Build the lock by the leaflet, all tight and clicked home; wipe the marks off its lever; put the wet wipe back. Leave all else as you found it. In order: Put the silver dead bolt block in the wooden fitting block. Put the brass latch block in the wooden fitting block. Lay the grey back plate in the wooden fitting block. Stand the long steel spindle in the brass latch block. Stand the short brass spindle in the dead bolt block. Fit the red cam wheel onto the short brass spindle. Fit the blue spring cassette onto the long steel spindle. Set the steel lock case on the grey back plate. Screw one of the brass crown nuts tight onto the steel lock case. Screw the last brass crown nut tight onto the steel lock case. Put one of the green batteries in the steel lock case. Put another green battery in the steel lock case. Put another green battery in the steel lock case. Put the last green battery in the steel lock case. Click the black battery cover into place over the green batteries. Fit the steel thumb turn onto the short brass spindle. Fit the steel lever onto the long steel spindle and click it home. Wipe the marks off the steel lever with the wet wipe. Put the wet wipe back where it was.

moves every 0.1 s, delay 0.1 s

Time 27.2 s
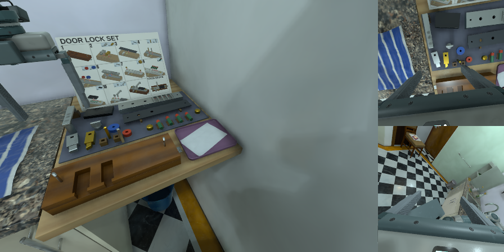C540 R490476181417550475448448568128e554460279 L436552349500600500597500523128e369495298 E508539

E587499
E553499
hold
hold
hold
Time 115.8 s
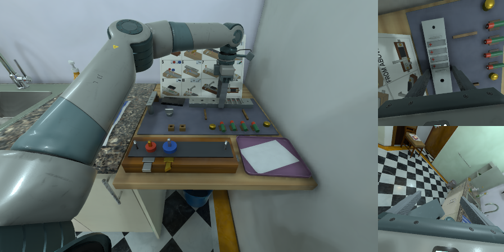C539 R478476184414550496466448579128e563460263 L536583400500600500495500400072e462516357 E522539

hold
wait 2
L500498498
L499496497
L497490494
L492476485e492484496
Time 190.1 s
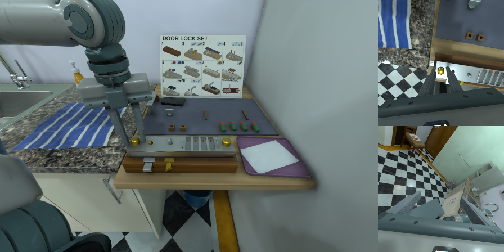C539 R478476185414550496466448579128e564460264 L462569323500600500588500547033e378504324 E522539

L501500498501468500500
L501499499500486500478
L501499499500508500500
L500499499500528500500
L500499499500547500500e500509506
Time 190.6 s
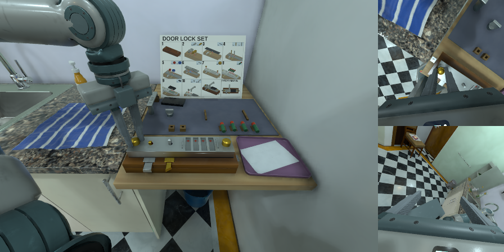C539 R478476185414550496466448579128e564460264 L462569322500600500583500555022e377503324 E522539

L500499499500560500500
L500499499500568500500
L500499499500571500500e502514511
L501499499500572500500
L501499499500572500500
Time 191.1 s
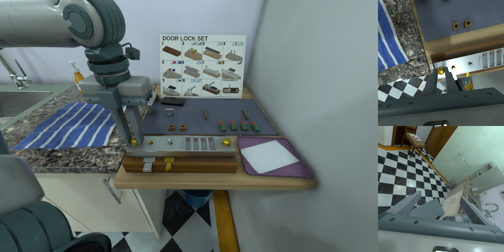C539 R478476185414551496466448579128e564460264 L462569322500600500596500471022e378508328 E522539

L501499499500572500500e502513510
L501499499500572500500
L501499499500572500500
L501499499500572500500e502512509
L502499498500572500500
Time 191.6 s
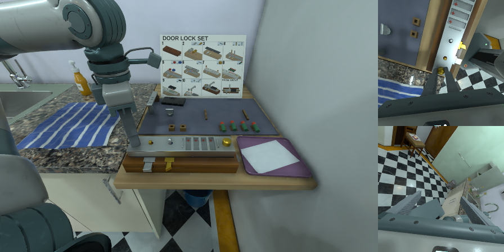C539 R478476185414551496466448579128e564460264 L462569323499600500513500401022e379514332 E522539

L502499498500573500500
L502499498500573500500e502511508
L502499498500572500500
L502499497499572500500
L502499497499572500500e503513509
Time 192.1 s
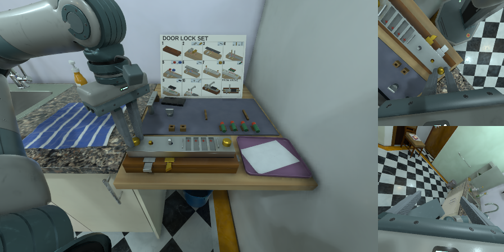C539 R478476185414551496466448579128e565460264 L462569323499600501428500431022e381518335 E522539

L502499497499573500500
L501499497499572500500
L501499497499572500500e505514509
L501499497499572500500
L501499497499573500500e504513508
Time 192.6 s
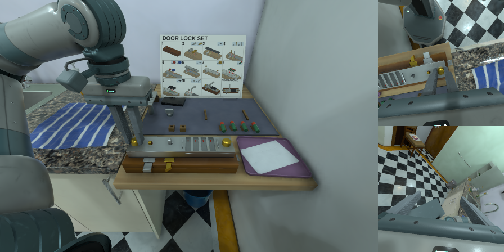C539 R478476185414550496466448579128e564460264 L462569323500600500407500538022e383524339 E522539

L501499497499573500500
L500499497500572500500
L500499497500570500500e507515509
L500499497500563500500
L500499497500552501500e506509507
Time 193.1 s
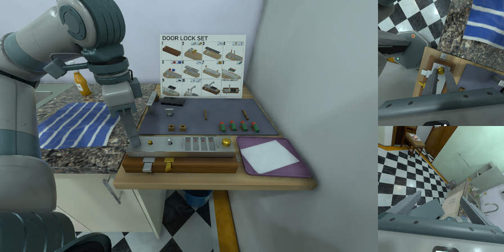C539 R478476185414550496466448579128e564460264 L462569323500600500473500596022e385529343 E522539

L500499498500533501500
L500499498500517501500
hold
hold
hold
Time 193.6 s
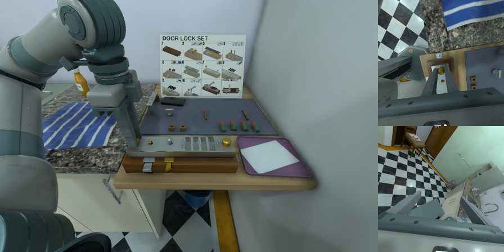C539 R478476185414550496466448579128e564460264 L462569323500600500503500600022e386531344 E522539

hold
L500499498500486500511
L500499498500471500500
L500498498500453500500e494490493
L500498499500440500500
L501498499500432500500
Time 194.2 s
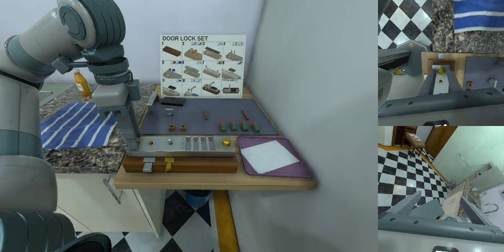C539 R478476185414551496466448579128e564460264 L462569322500600500459500591033e385528342 E522539

L501499499500429500500e493485490
L501499498500428500500
L500499498500428500500
L500499498500428500500
L500499499500428500500e494489491
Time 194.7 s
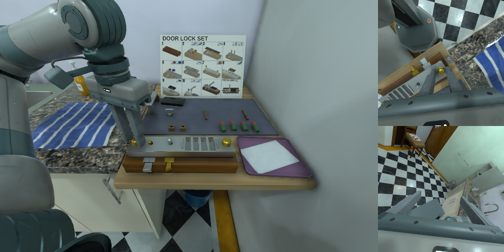C539 R478476185414550496466448579128e564460264 L462569322500600500402500522033e382523339 E522539

L501499499500428500500
L501499499500428500500
L501499499500428500500e496488491
L500499499500428500500
L500499499500428500500e496486489
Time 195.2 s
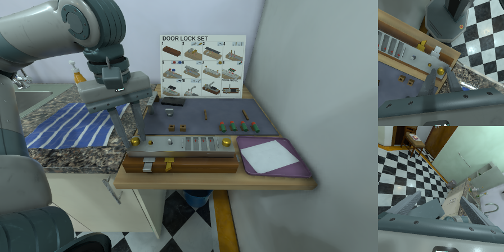C539 R478476185414550496466448579128e564460264 L462569323500600500432500427033e380518335 E522539

L500499498500428500500
L501499498500428500500
L501499498500428501500e498487492
L501499499500428501500
L501499499500428500500
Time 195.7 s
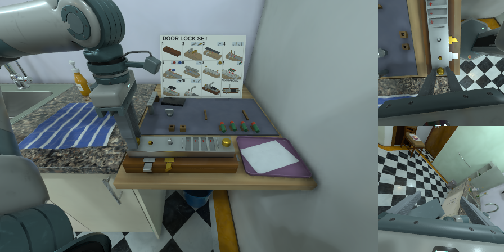C539 R478476185414550496466448579128e564460264 L462569322500600500529500404033e379513331 E522539

L500499499500428500500e497487489
L500499499500427500500
L500498499500427500500
L501498499500428500500
L501499499500428500500e499486489
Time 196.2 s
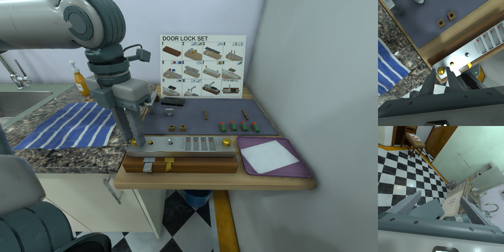C539 R478476185414550496466448579128e564460264 L462569323500600500598500478033e378507327 E522539

L500499498500430500500
L500499498501438500500
L500499498501449500500
L501499499500468500500
L501500499500486500478
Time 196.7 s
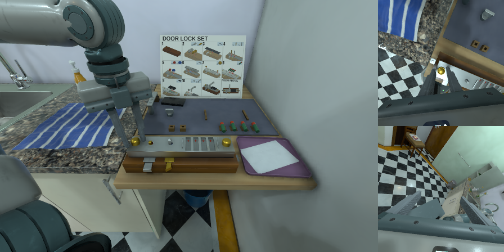C539 R478476185414550496466448579128e564460264 L462569322500600500578500563033e377503323 E522539

L501500499500508500500
L500500499500526500500e500504503
L500499499500546500500
L501499499500559500500
L501499499500568500500e502513511
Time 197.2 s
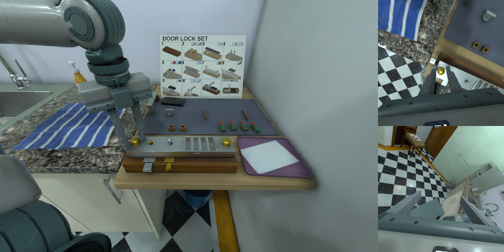C539 R478476185414550496466448579128e564460264 L462569323500600500592500540025e377505325 E522539

L501499498500571500500
L501499498500572500500
L501499498500572500500e502513510
L501499498500572500500
L501499498500572500500
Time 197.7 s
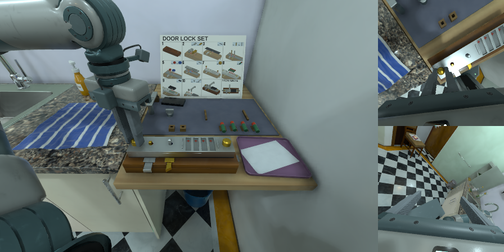C539 R478476185414551496466448579128e565460264 L462569322500600500576500435024e378510329 E522539

L501499498500572500500e502512509
L501499498500572500500
L501499498500572500500
L501499498500572500500e503512509
L501499498500572500500
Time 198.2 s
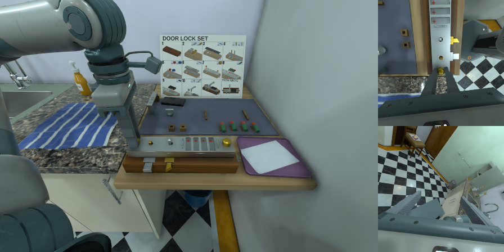C539 R478476185414550496466448579128e564460264 L462569322500600500492500400024e380516333 E522539

L501499498500573500500
L501499498500573500500e503512508
L501499498500572500500
L501499498500572500500
L501499497500572500500e504513509
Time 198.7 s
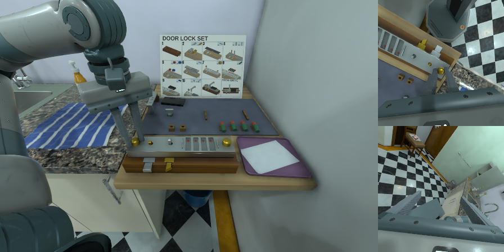C539 R478476185414550496466448579128e564460264 L462569323500600500410500457024e381520337 E522539

L501499497500572500500
L501499497500572500500
L501499497499572500500e505513508
L501499497499573500500
L501499497499573500500
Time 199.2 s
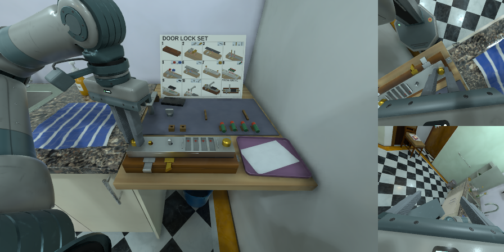C539 R478476185414551496466448579128e564460264 L462569323500600500424500565024e383526340 E522539

L500499497500571500500e505514508
L500498498500562500500
L500498498500550500500
L500498498500532501500
hold
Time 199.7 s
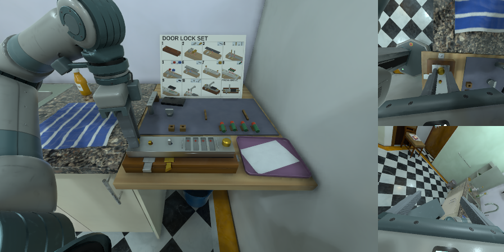C539 R478476185414550496466448579128e564460264 L462569322500600500493500600024e385531343 E522539

hold
hold
hold
L500498498500493500510
L500498498500484500509
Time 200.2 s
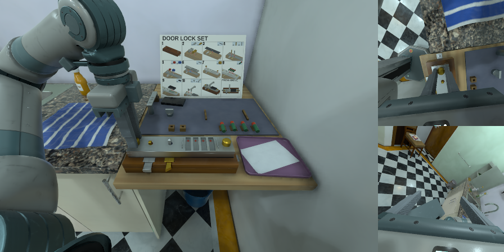C539 R478476185414550496466448579128e564460264 L462569322500600500502500600024e386531344 E522539

L500498498500465500500e496493495
L501499499500448500500
L501499499500436500500e493485490
L501499499500432500500
L500499498500431500500
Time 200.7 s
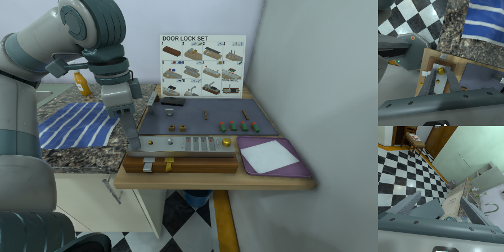C539 R478476185414550496466448579128e564460264 L462569322500600500444500583033e384526341 E522539

L500499498500430500500
L500499499500430500500e494488491
L501499499500430500500
L501499499500430500500
L501499498500430500500e495488491
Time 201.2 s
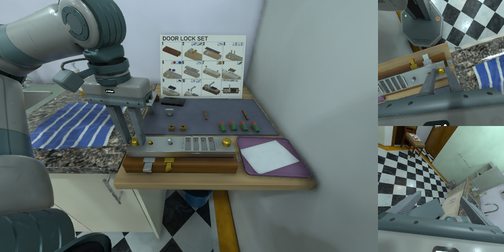C539 R478476185414550496466448579128e564460264 L462569322500600500400500496033e381522338 E522539

L501499499500430500500
L500499499501430500500
L500499499500430500500e496488490
L500499498500430500500
L501499499500430500500
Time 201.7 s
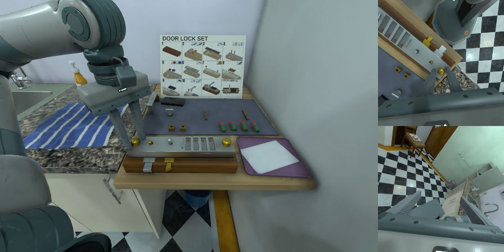C539 R478476185414550496466448579128e564460264 L462569323500600500451500413033e379517334 E522539

L501499498500430500500e499487491
L501499499500430501500
L500499499500430500500
L500499499500430500500e497489491
L500499499500430500500
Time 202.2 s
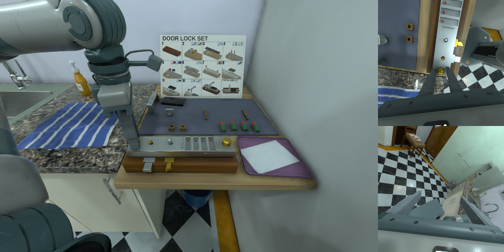C539 R478476185414550496466448579128e564460264 L462569323500600500548500412033e378512330 E522539

L501499498500429500500
L501499498500432500500e499487490
L501499498500445500500
L500499499500462500500
L500499499500480500500
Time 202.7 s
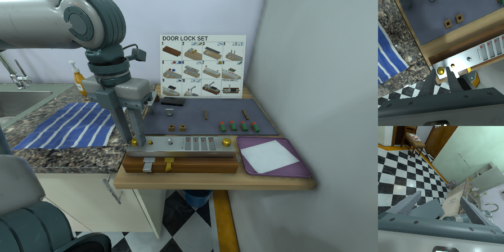C539 R478476185414550496466448579128e564460264 L462569322500600500599500486033e378507327 E522539

L500500499500492500479
L501500499500504500500
L501499499500516500500
L501499499500535500500
L501499499500552500500e501509507
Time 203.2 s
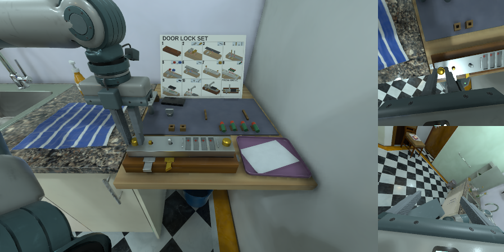C539 R478476185414551496466448579128e564460264 L462569323500600500598500482024e378508327 E522539

L501499499500565500500
L501499499500570500500
L501499499500571500500e502511509
L501499498500571500500
L501499498500571500500
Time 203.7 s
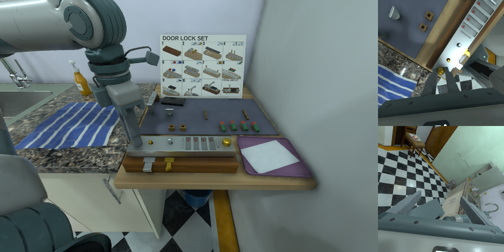C539 R478476185414551496466448579128e564460264 L462569323500600500540500408024e379512331 E522539

L501499498500572500500
L501499498500572500500e502513509
L501499498500572500500
L501499498500571500500
L501499498500569500500e504512508
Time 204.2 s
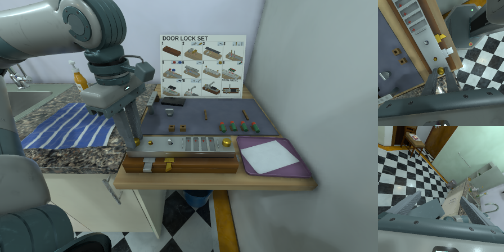C539 R478476185414550496466448579128e564460264 L462569323500600500450500413024e380518335 E522539

L501499498500555500500
L501499497499539500500
L501499497499521500500
hold
hold
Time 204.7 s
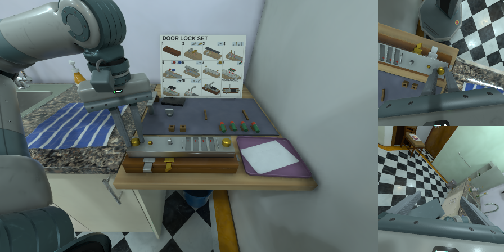C539 R478476185414550496466448579128e564460264 L462569323500600500408500461024e381520337 E522539

hold
L501499497500500500500
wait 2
L501499497499507500500
L501499497499514500500
L501499497499520500500
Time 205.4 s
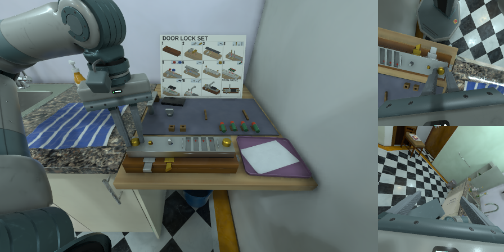C539 R478476185414551496466448579128e564460264 L462569323500600500406500466024e381521337 E522539

L501499497500522500500e500502501
L501499497500522500500
L501499497500522500500
L501499497499523500500
L501499497499523500500
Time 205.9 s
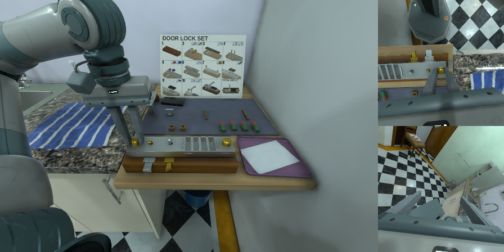C539 R478476185414550496466448579128e564460264 L462569323500600501400500497024e382522338 E522539

L501499497499523500500
L501499497500522500500
L501499497500522500500
L501499497500523500500e501503502
L501499497499523500500
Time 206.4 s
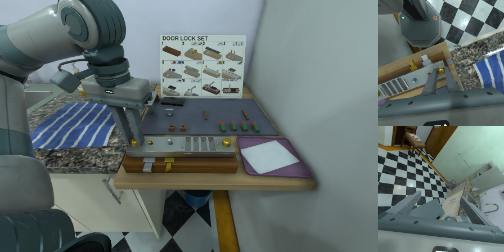C539 R478476185414550496466448579128e564460264 L462569323500600501404500529024e383524339 E522539

L501499497499523500500
L501499497499523500500
L501499498500523500500
L501499499500523500500
L501499499500523500500
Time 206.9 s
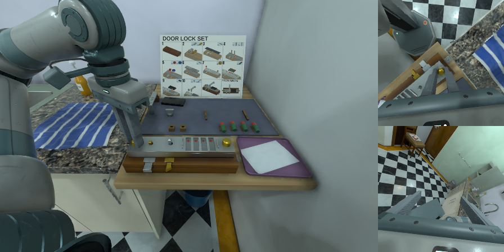C539 R478476185414551496466448579128e564460264 L462569322500600500419500559023e383526340 E522539

L501499498500523500500e500503501
L501499498500523500500
L501499498500523500500
L501499498500523500500
L501499498500523500500
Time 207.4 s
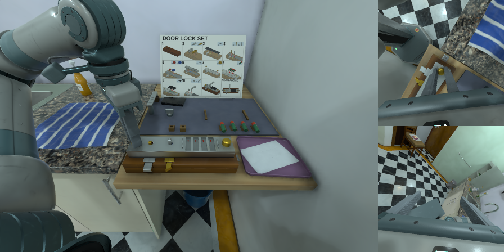C539 R478476185414551496466448579128e564460264 L462569323500600500445500584022e384527341 E522539

L501499498500523500500
L501499498500519500500
L501499498500515500500
L501499498500500500500
hold
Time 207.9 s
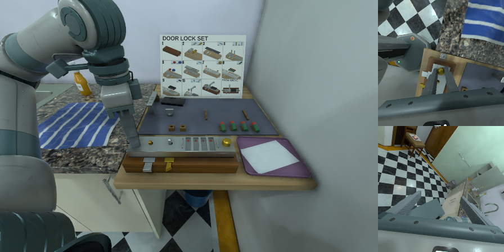C539 R478476185414551496466448579128e564460264 L462569323500600500465500594023e385529342 E522539

hold
hold
hold
L500499498500500500511
hold
